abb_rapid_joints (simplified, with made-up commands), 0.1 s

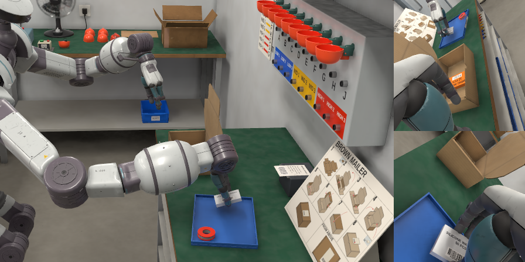R joints 88 46 -42 68 95 -79 -86, 873 -383 61, 30 0 -95, 2 100 1, 49, tips 21 20 153, 30 90 155, 6 90 155. L joints 78 47 -33 117 77 -83 -20, 675 170 173, 15 6 -99, -36 93 0, 27, tips 21 -25 153, 22 -91 155, 8 -54 93. Torso joints 383. Base. Camera 543 -1820 952, 14 90 -41, 99 -14 4
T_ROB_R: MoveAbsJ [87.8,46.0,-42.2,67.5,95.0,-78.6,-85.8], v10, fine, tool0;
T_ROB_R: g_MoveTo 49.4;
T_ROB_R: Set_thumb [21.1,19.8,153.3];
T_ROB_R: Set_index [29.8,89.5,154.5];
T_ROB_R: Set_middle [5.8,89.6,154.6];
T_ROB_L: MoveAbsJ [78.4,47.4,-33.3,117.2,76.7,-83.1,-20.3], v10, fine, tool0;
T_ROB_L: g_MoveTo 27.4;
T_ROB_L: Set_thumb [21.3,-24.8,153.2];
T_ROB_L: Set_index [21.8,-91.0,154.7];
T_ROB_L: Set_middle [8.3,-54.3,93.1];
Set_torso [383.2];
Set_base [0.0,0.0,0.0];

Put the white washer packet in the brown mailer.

T_ROB_R: MoveAbsJ [84.7,48.6,-40.1,75.6,94.5,-73.7,-84.3], v400, fine, tool0;
T_ROB_R: g_MoveTo 34.4;
T_ROB_R: Set_thumb [22.2,35.2,151.3];
T_ROB_R: Set_index [29.7,80.2,152.6];
T_ROB_R: Set_middle [5.9,84.3,153.4];
T_ROB_L: g_MoveTo 27.7;
T_ROB_L: Set_thumb [21.6,-25.6,153.0];
T_ROB_L: Set_index [21.6,-90.6,154.5];
T_ROB_L: Set_middle [8.1,-55.0,93.7];
Set_base [0.1,0.1,0.0];
